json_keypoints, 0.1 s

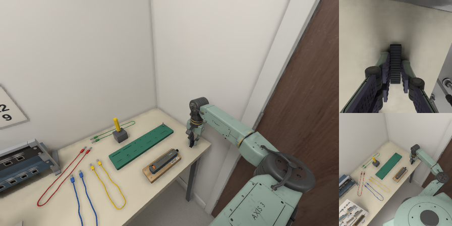R 678 -310 21, 0 0 -100, -83 -56 0, 16. Base. Camera 240 -27 567, 79 -25 -57, -30 -95 0
{"arm": {"points": [678.2, -309.6, 141.0, 693.0, -299.6, 21.0, 663.5, -319.6, 21.0]}, "base": [0.0, 0.0, 0.000]}

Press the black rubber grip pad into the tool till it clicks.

{"arm": {"points": [678.2, -309.7, 141.1, 686.7, -303.9, 21.1, 669.8, -315.4, 21.1]}}
